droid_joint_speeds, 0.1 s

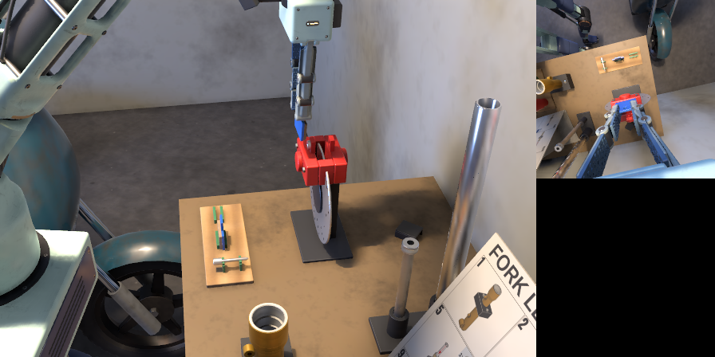R joints -100 -40 -126 92 -34 67 57, 408 -356 283, -1 2 -100, 97 25 0, 23. Torso joints 400. Base. Camera -498 -380 810, 80 7 -60, 8 -100 -1

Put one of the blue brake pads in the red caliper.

[-0.03, -0.13, -0.04, -0.21, -0.05, 0.08, -0.09, 1.00, 0.001, 0.000, 0.000, 0.00]
